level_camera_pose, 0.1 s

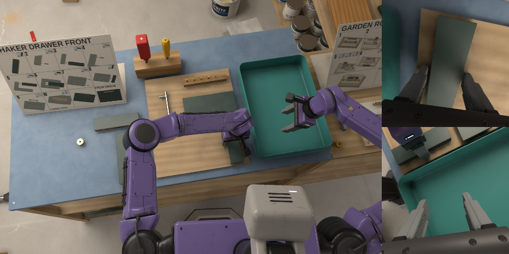R 334 1063 401, -37 93 4, 10 0 100, 60. L 154 1180 364, 0 100 0, -99 0 -16, 60. Base. Camera 2066, 0 94 34, 100 0 0
R584766350463593504510500600060 L539795341500600500401500484060 B500500500

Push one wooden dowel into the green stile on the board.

L539790341500600500401500484060
